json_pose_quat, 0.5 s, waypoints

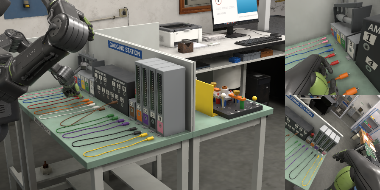R 302 -166 440, 0 0 -100, 100 0 0, 96, tips 15 -12 123, 21 106 124, 4 106 125, -13 107 122, -28 104 102. L 544 381 29, 47 -1 -89, -5 -100 -1, 6, tips 17 -31 106, 18 -62 108, 6 -43 74, -10 -40 66, -22 -39 59. Base. Camera -267 -1538 710, 50 81 -31, 85 -53 -3
{"right": {"position": [0.302, -0.166, 0.440], "rotation": [0.000, 0.707, 0.707, -0.001], "gripper": 0.096, "thumb": [0.015, -0.012, 0.123], "index": [0.021, 0.106, 0.124], "middle": [0.004, 0.106, 0.125], "ring": [-0.013, 0.107, 0.122], "little": [-0.028, 0.104, 0.102]}, "left": {"position": [0.544, 0.381, 0.029], "rotation": [0.001, -0.971, 0.024, -0.240], "gripper": 0.006, "thumb": [0.017, -0.031, 0.106], "index": [0.018, -0.062, 0.108], "middle": [0.006, -0.043, 0.074], "ring": [-0.010, -0.040, 0.066], "little": [-0.022, -0.039, 0.059]}, "base": [0.000, 0.000, 0.000]}

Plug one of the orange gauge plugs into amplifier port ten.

{"right": {"rotation": [-0.001, 0.707, 0.707, 0.000]}, "left": {"position": [0.570, 0.382, 0.013], "rotation": [0.003, -0.970, 0.025, -0.243], "gripper": 0.007, "thumb": [0.017, -0.032, 0.106], "little": [-0.021, -0.039, 0.059]}}
